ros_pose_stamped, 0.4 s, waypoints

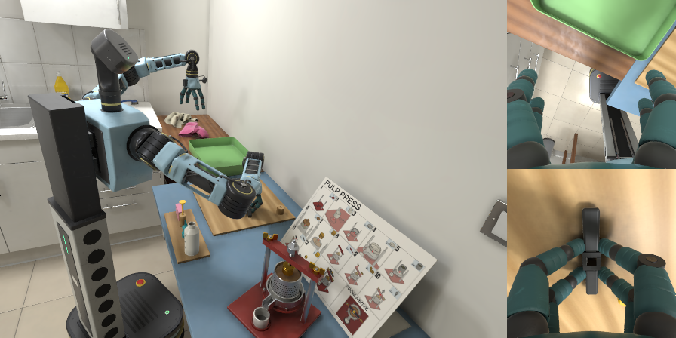R 433 -319 825, 0 1 -100, -71 70 1, 11, tips 19 -13 130, 19 13 130, -19 13 131, -19 -13 131. L 536 199 1132, 0 0 -100, 0 -100 0, 112, tips 19 66 131, 19 -66 131, -19 -66 131, -19 66 131. Base. Camera -354 -947 1508, 70 56 -45, 66 -75 10
right_pose: {position: {x: 0.4332, y: -0.3191, z: 0.8247}, orientation: {x: 0.387, y: -0.922, z: -0.004, w: 0.001}}
right_gripper: {position: 0.0105}
right_thumb: {thumb_x: 0.0187, thumb_y: -0.0133, thumb_z: 0.1300}
right_index: {index_x: 0.0186, index_y: 0.0134, index_z: 0.1302}
right_middle: {middle_x: -0.0186, middle_y: 0.0134, middle_z: 0.1307}
right_ring: {ring_x: -0.0186, ring_y: -0.0131, ring_z: 0.1307}
left_pose: {position: {x: 0.5361, y: 0.1992, z: 1.1317}, orientation: {x: -1.000, y: 0.000, z: 0.001, w: 0.000}}
left_gripper: {position: 0.1117}
left_thumb: {thumb_x: 0.0186, thumb_y: 0.0661, thumb_z: 0.1310}
left_index: {index_x: 0.0186, index_y: -0.0661, index_z: 0.1310}
left_middle: {middle_x: -0.0186, middle_y: -0.0661, middle_z: 0.1310}
left_ring: {ring_x: -0.0186, ring_y: 0.0661, ring_z: 0.1310}
base: {forward: 0.0000, left: 0.0000, turn_left: 0.000}

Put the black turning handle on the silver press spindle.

right_pose: {position: {x: 0.3691, y: -0.4066, z: 0.9245}, orientation: {x: 0.466, y: -0.885, z: -0.001, w: 0.001}}
right_gripper: {position: 0.0000}
right_thumb: {thumb_x: 0.0187, thumb_y: -0.0018, thumb_z: 0.1253}
right_index: {index_x: 0.0186, index_y: -0.0032, index_z: 0.1221}
right_middle: {middle_x: -0.0186, middle_y: -0.0061, middle_z: 0.1221}
right_ring: {ring_x: -0.0186, ring_y: 0.0062, ring_z: 0.1220}
left_pose: {position: {x: 0.5360, y: 0.1986, z: 1.1319}, orientation: {x: -1.000, y: 0.000, z: 0.001, w: 0.001}}
base: {forward: 0.0000, left: 0.0001, turn_left: 0.000}
